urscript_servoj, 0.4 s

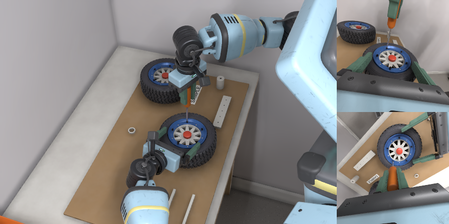R joints 107 12 -88 65 -89 93 60, 569 -66 191, 0 0 -100, 12 99 1, 22. L joints 66 31 -66 78 -51 43 -79, 537 16 98, 10 -96 -27, -99 -11 0, 110. Torso joints 487. Base. Camera 43 627 1078, 45 -51 -74, -78 -63 -4
servoj([1.8683, 0.2170, -1.5396, 1.1420, -1.5525, 1.6169, 1.0469]) # right
rq_move(204) # right
servoj([1.1584, 0.5371, -1.1446, 1.3681, -0.8829, 0.7508, -1.3810]) # left
rq_move(1) # left
set_torso([0.487])
set_base([0.000, 0.000, 0.0000])

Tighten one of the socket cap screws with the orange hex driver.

servoj([1.8655, 0.2082, -1.5418, 1.1262, -1.5566, 1.6129, 1.9936]) # right
rq_move(255) # right
servoj([1.1632, 0.5348, -1.1531, 1.3622, -0.8885, 0.7550, -1.3740]) # left
